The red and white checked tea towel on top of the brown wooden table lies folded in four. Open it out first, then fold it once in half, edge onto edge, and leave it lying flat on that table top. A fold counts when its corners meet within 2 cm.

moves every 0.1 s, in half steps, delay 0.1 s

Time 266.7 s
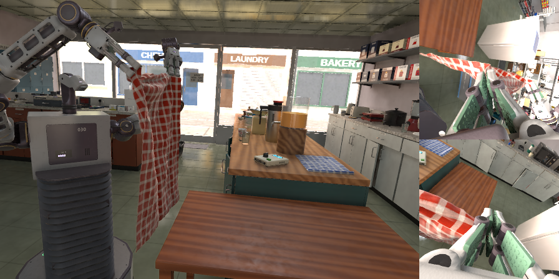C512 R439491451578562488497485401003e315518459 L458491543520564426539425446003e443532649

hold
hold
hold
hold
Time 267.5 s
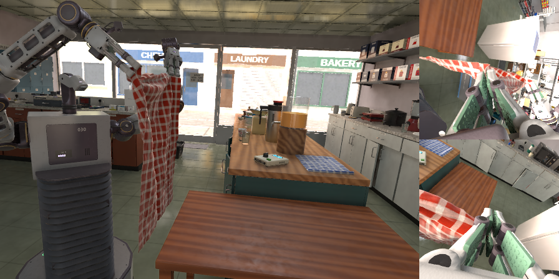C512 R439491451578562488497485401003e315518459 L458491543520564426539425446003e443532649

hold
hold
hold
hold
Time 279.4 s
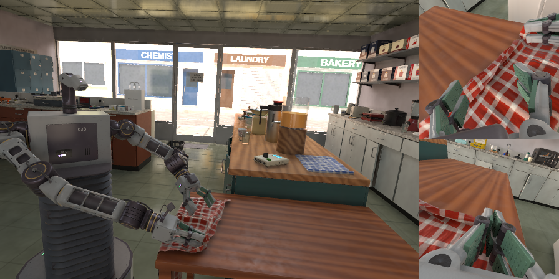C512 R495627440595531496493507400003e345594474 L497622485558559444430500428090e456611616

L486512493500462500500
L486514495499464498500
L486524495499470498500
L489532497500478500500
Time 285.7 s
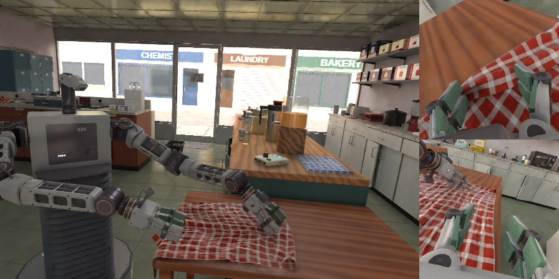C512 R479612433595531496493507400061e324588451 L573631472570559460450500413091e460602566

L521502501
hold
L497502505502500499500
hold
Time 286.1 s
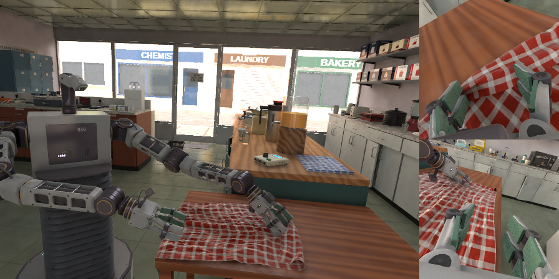C512 R479612433595531496493507400061e324588451 L578631472570559460450500413091e460595559

hold
hold
hold
hold
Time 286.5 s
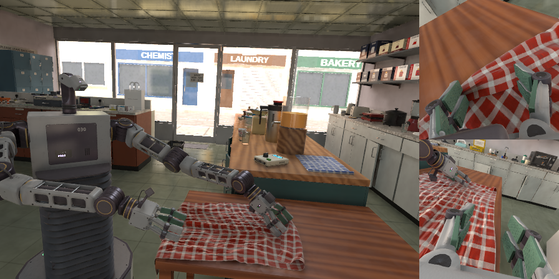C512 R479612433595531496493507400061e324588451 L578631472570559459450500414091e460595559

hold
hold
hold
hold
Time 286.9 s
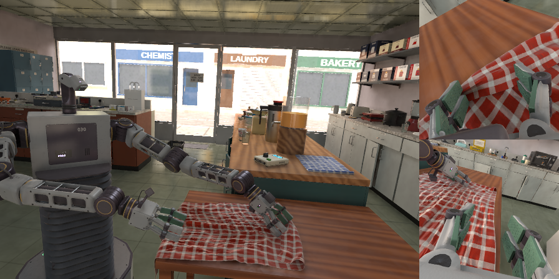C512 R479612433595531496493507400061e324588451 L578631472570559459450500414091e460595559

hold
hold
hold
hold
hold
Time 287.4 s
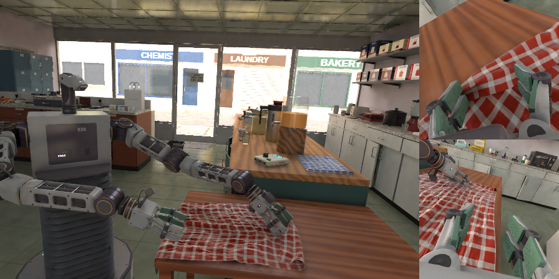C512 R479612433595531496493507400061e324588451 L578631472570559459450500414091e460595559

hold
R512508522498500509500 L483470505502500499509
R528522542496500518500 L466440503504500499500
R536526557495500522500 L448432499505502503500
R533528553495500522500 L430446494506506509500
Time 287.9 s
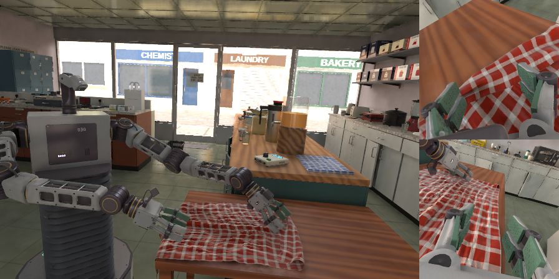C512 R483615437593537496493505400061e329586454 L575625472570560460450501414100e460597564

R529526546495500522500 L419462490507508511500
R528530542497500519500 L412474486509510512500
R518528530497500513500 L410484486509510512500
R509528520498500509500 L410490486507508513500
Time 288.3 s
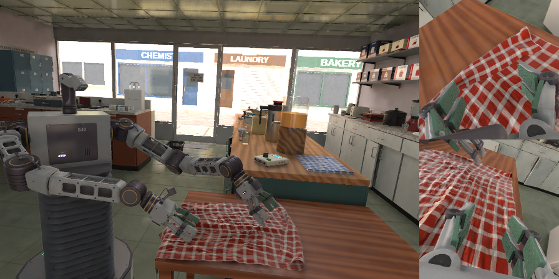C512 R490622447586551495493501400061e340583463 L559618470563566460445502417100e461601570

R500524508 L417496491507508513500
R497520505 L428496492507506511500e499504502
R494512502 L453498496504504507500
L481496497
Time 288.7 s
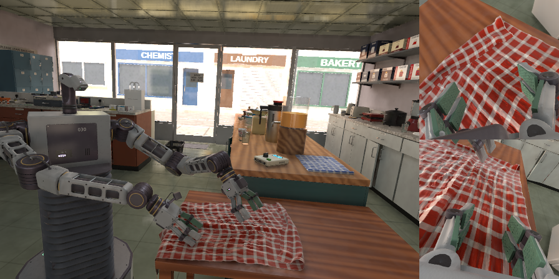C512 R492628449584554494493500400061e344584468 L542617468556573460440502420100e460605573

hold
hold
hold
hold
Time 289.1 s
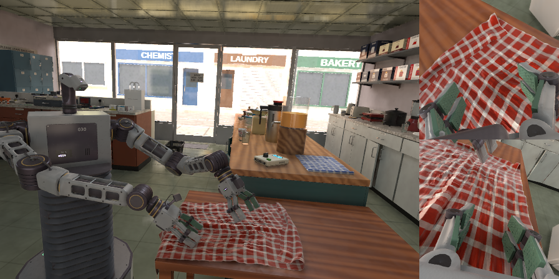C512 R492629449584554494493500400061e344585468 L540617467554574460440501420100e460604573

R495494503 L496494501
hold
L496494501
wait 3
R495498503
R495502503
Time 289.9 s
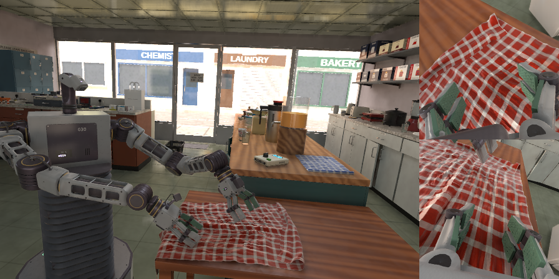C512 R492629450584554494493500400061e344585468 L540617467554574460440501420100e460604573

R494504502
R494504502
R494506502
hold
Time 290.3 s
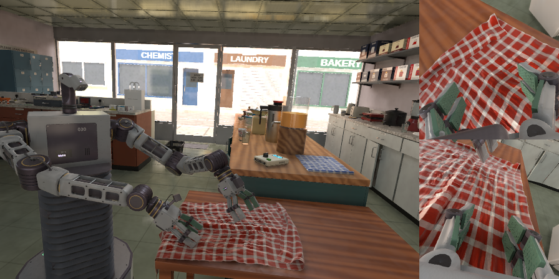C512 R492629450584554494493500400061e344585469 L540617467554574460440501420100e460604573

hold
R481506507
R471506514
R463506518
R462506520
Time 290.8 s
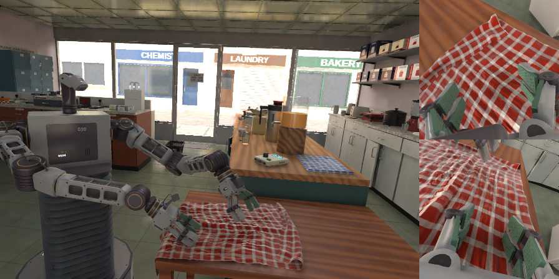C512 R490629451584553494493500400061e341585465 L540617467554574460440501420100e460604573

R451506525
R440506530
R434506534
R436506533
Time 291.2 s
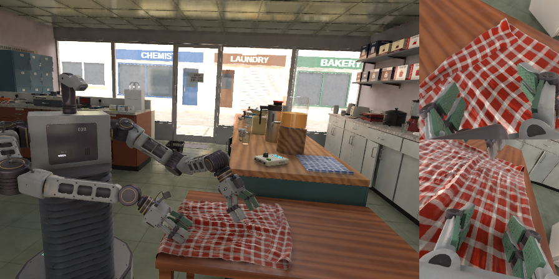C512 R480629455584553494492500400061e331585456 L540617467554574460440501420100e460604573

R446506529
R455506524
R473506515
R487506507
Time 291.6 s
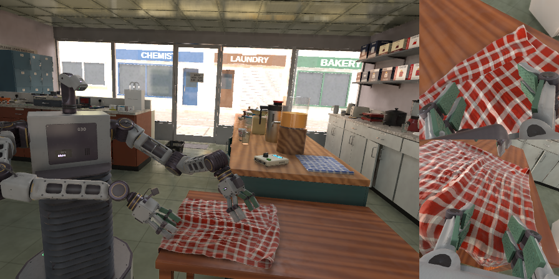C512 R470629461584553494492500400061e321588449 L540617467554574460440501420100e460604573

hold
hold
hold
hold
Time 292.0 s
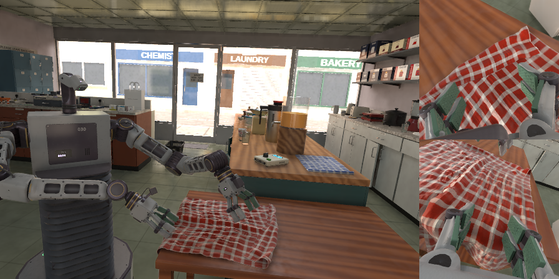C512 R469629462584553494493500400061e320588449 L540617467554574460440501420100e460604573

hold
hold
hold
hold
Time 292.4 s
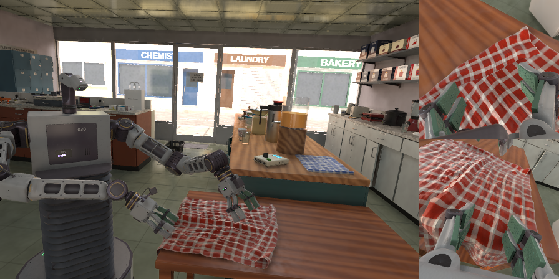C512 R469629462584553494493500400061e320588449 L540617467554574460440501420100e460604573

hold
hold
hold
hold
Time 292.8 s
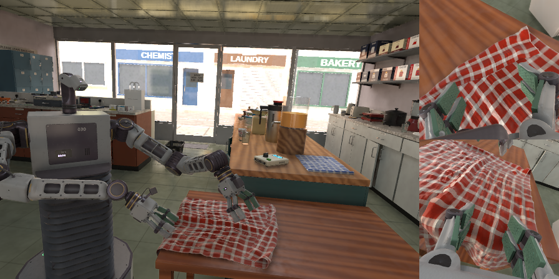C512 R469629462584553494493500400061e320588449 L540617467554574460440501420100e460604573

hold
hold
hold
hold
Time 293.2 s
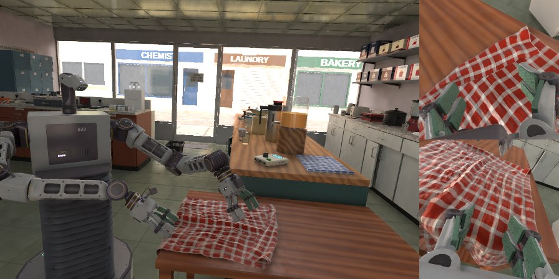C512 R469629462584553494493500400061e320588449 L540617467554574460440501420100e460604573

hold
hold
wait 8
L512506476494494491500
L528518449487488481500
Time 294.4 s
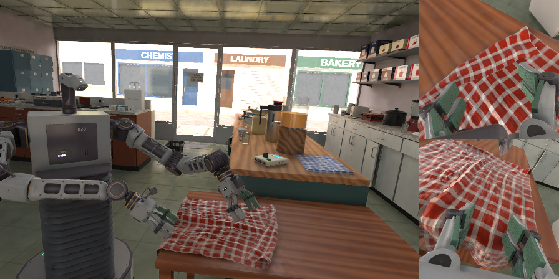C512 R469629462584553494493500400061e320588449 L540617467555574460440501420100e460604573

L533530436486484477500
L532534440486484479500
L524542457487490483500
L516546475493494487500
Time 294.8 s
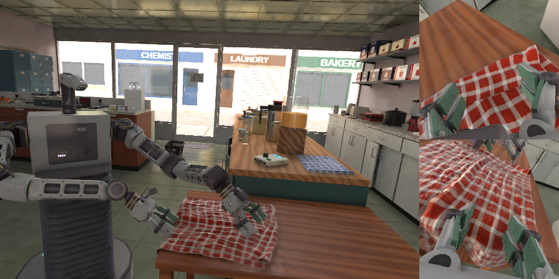C512 R468629462584553494493500400061e321588449 L548624454569561460449501414100e456605563

L508532492497498495500
hold
L498498501
L496498501
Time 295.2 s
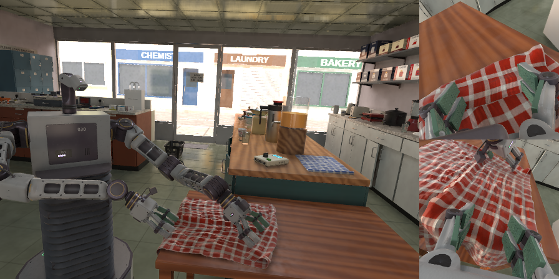C512 R468629462584553494493500400060e320588449 L550630452571558460451500413100e454607560

hold
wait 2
L499498502
hold
hold
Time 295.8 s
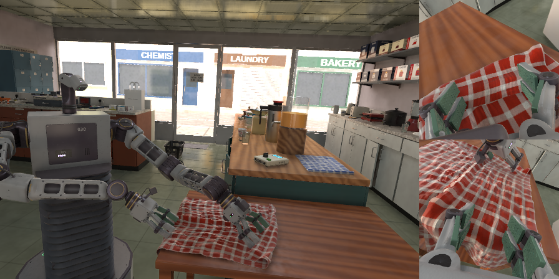C512 R468629462584553494493500400060e320588449 L550630452571558460451500413100e454607560

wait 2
L498496501
L498498501
hold
L496500501
hold
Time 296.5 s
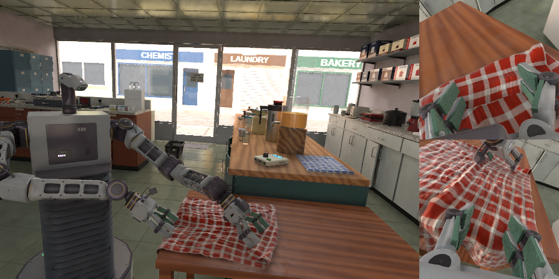C512 R468629462584553494493500400061e321588449 L550630452571558460451500413100e454607560

L498498501
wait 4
L496498501
hold
L499498502
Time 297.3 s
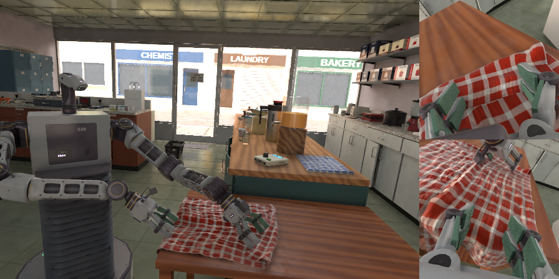C512 R468629462584553494493500400061e321588449 L550631452571558460451500413100e454607560

hold
L498500501
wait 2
L504498501
L512498499
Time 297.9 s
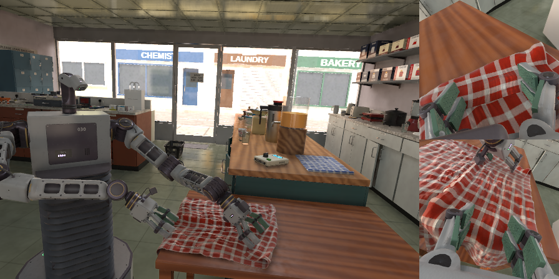C512 R468629462584553494493500400061e321588449 L550631452571557459451500413100e454607560

L516498498
L518498497
L524498498
L531498498
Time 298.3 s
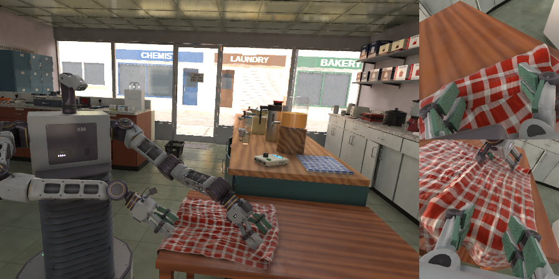C512 R468629462584553494493500400061e321588449 L553631452571558459451500413100e454605557

L533498500
L534498497
L532498498
L527498499
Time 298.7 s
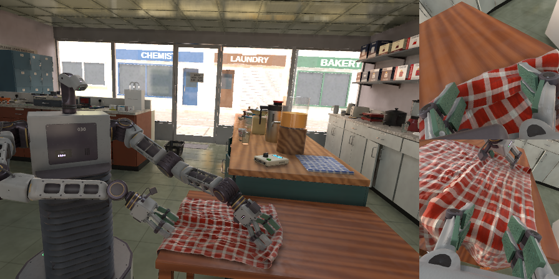C512 R468629462584553494493500400061e321588449 L561631451571558459450499413100e454598551

L513498501
hold
hold
hold
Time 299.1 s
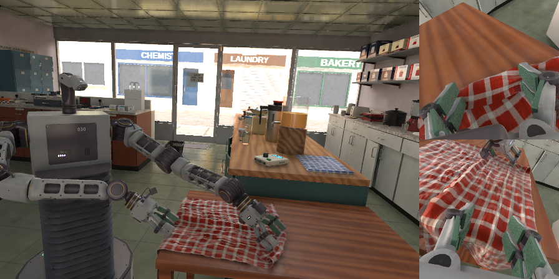C512 R468629462584553494493500400061e321588449 L565631450571558459450499413100e453591545

hold
hold
hold
hold
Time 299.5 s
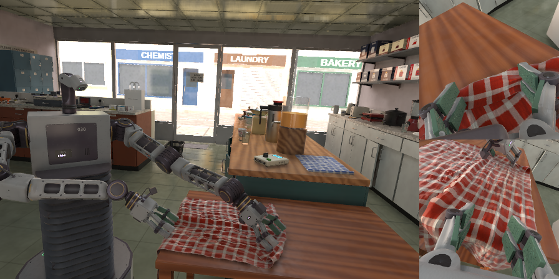C512 R468629462584553494493500400061e321588449 L565631450571558459451499413100e453591545

R512478499501500502505
R532456498
R555456498
R568480499
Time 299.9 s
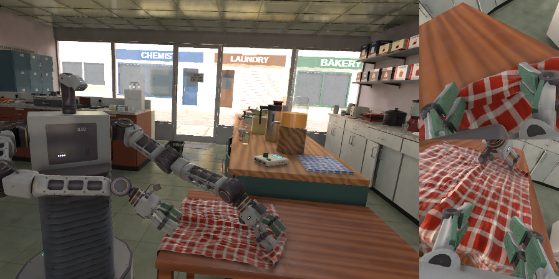C512 R473624461584554494493500400066e324585450 L565631450571558459451499413100e453591545

R573496495
R571502494
R555520496
R536538497
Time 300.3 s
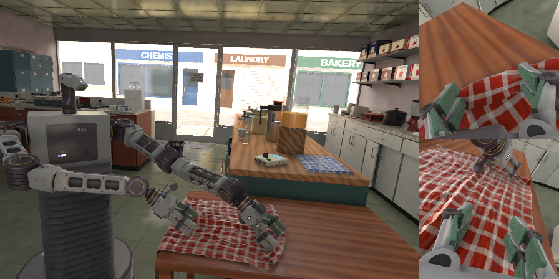C512 R489624460584555495493501400066e338583461 L565631450571558459451499413100e453591545

R516532498 L495496503
hold
hold
hold
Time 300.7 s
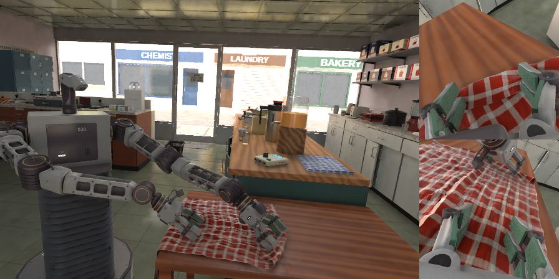C512 R493629460584554495493501400066e344585469 L565631450571558459451500413100e453591545

hold
R496504501
R496506501
hold
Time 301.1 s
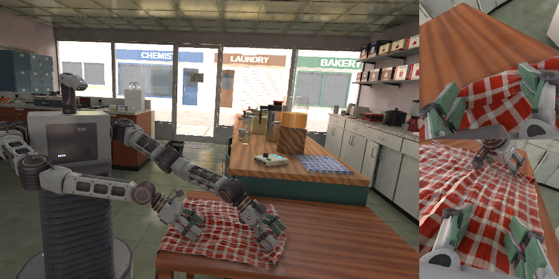C512 R493629460584554494493501400066e344585469 L565631450571558459451500413100e453591545

R496508501
hold
R494510502
hold
hold
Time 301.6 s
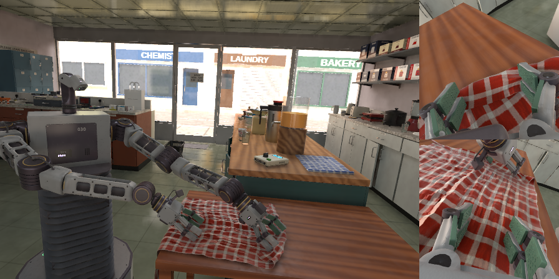C512 R493629460584554494493501400066e344585469 L565631450571557460451500413100e453591545

hold
R486510504
R477510506
R471510508
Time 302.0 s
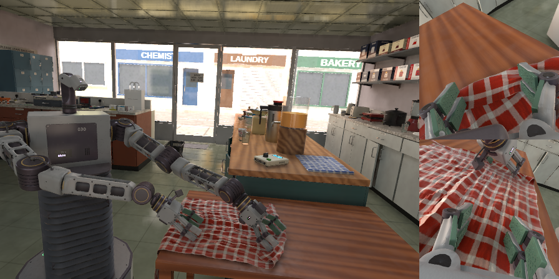C512 R492629460584553494493501400066e344586468 L565631450571558459451500413100e453591545

R467510509
R459510511
R452510513
R448510516
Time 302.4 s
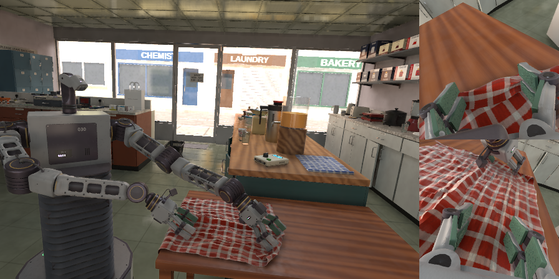C512 R486629462585553494493501400066e338586462 L565631450571558459451500413100e453591545

R448510516
R448510516
R448510514
R454510512
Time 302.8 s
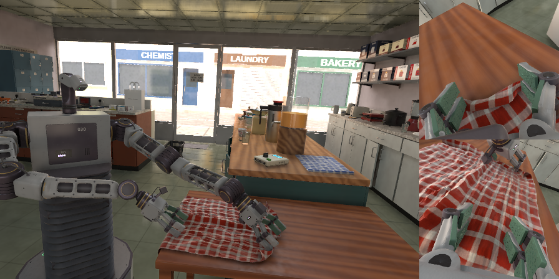C512 R476629465585553494493500400066e329588455 L565631450571558459451500413100e453591545

R461510510
R475510509
hold
hold
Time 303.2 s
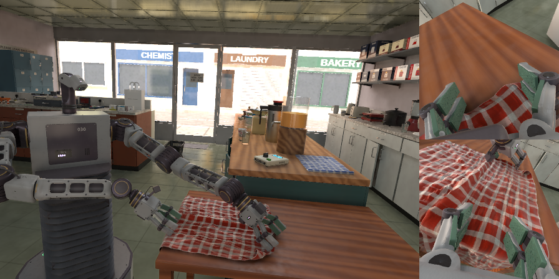C512 R471629466585553494493500400066e323590451 L565631450571558459451500413100e453591545

hold
hold
hold
hold
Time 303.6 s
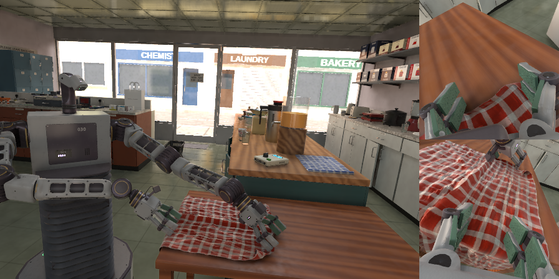C512 R471629466585553494493500400066e323590451 L565631450571558459450500413100e453591545

hold
hold
L494462508502498499510
L490430515
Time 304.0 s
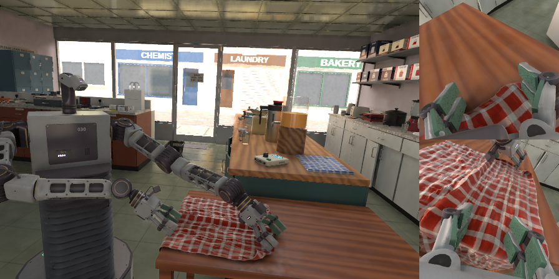C512 R471629466585553494493500400066e323590451 L565631450571558460451500413100e453591545

L481430530503496503500
R494510502 L474456544504494507500
L471470553504494509500
L465474563505494511500
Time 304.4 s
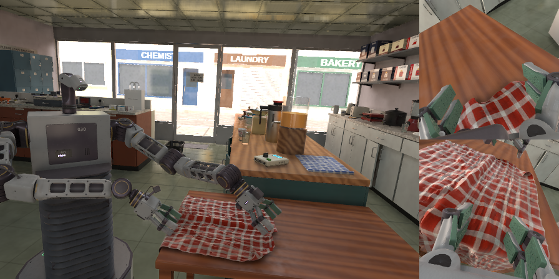C512 R471629466585553494493500400066e323590451 L561619457570561463453500412110e456596554

L461478570505492513500
L458478575505490513500e516520560
Re504494501 L456480576505490513500
L458480577506492515500
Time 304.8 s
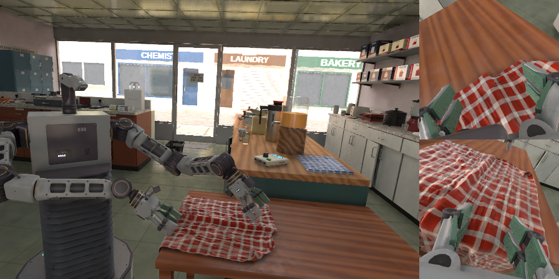C512 R471629466585553494493500400066e323590451 L553615472567568470459500409110e460603568

L461480570506492515500
L474486544
L491494513503498503500
L498498501
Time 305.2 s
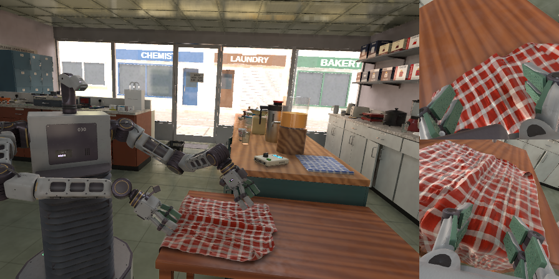C512 R471629467584553494493500400066e323589451 L547612484563573474462500407110e462605579

hold
L496498491499502498460
L490504455497512495460
L483512418493522489460
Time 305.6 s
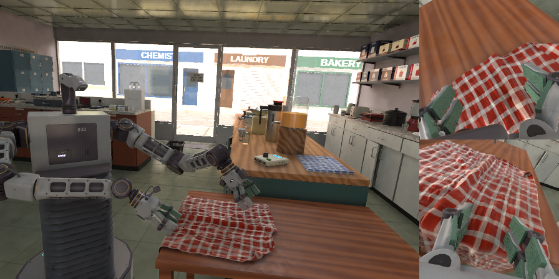C512 R471629467584553494493500400066e323589451 L547613482563573474461500408108e461605578

L479516402490526486460
L478516400490528486460
L480514400490528486460
L480516400490528486460
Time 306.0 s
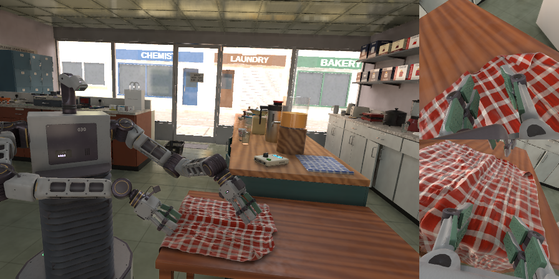C512 R471629467584553494493500400066e323589451 L543617462562566458444499417041e459607571

L481524404490528486469
L483532413491524488500
L492544438494514491500
L496544462497506495500
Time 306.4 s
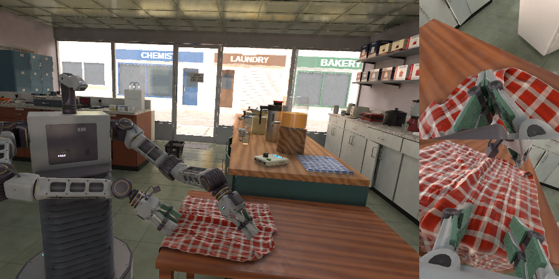C512 R471629467584553494493500400066e323589451 L540623442559557443430500428000e455607561

L498528484
hold
hold
hold
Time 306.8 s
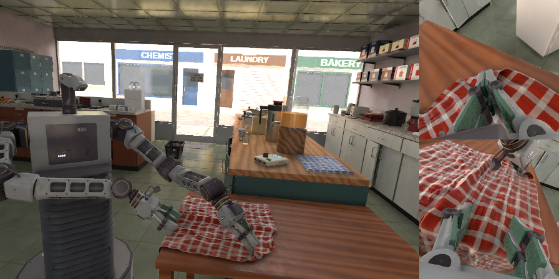C512 R471629467584553494493500400066e323589451 L540629439559556442429500429000e453607557

hold
L498498501
hold
L498500501
hold
L498500501
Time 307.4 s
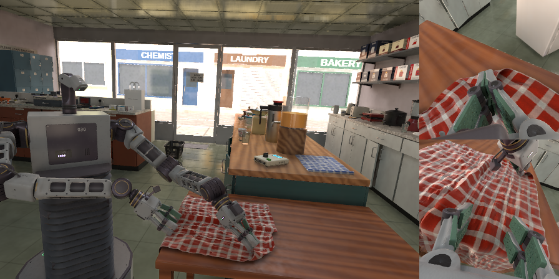C512 R471629467584553494493500400066e323589451 L540629439559556442429500429000e453607557

hold
L496498501
hold
hold
